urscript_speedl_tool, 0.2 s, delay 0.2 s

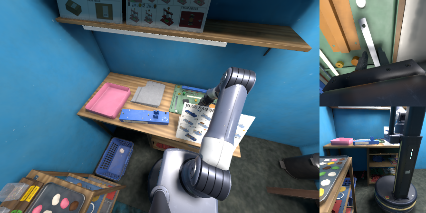R 352 791 486, -5 100 1, -8 0 -100, 32. Base. Head 14 56. Camera 1603, 0 83 56, 100 0 0

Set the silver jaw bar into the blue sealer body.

speedl(in_tool([0.000, 0.001, 0.014, 0.00, 0.00, 0.00]), a=5)
rq_move(180)
set_base([0.000, 0.000, 0.00])
set_head([0.00, 0.00])
